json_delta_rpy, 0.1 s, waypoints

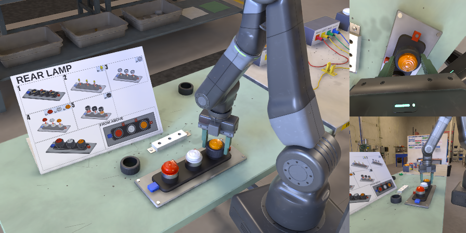R 347 83 915, 0 0 -100, -74 -67 0, 60. Base. Camera -429 562 1700, 74 -32 -60, -38 -92 2

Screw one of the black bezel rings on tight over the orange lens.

{"arm": {"position": {"x": 0.3, "y": -0.7, "z": -0.6}, "rotation": {"roll": 0.0, "pitch": 0.0, "yaw": -21.4}, "grip": 0.46}, "base": {"forward": 0.2, "left": 0.2, "turn_left": 0.0}}
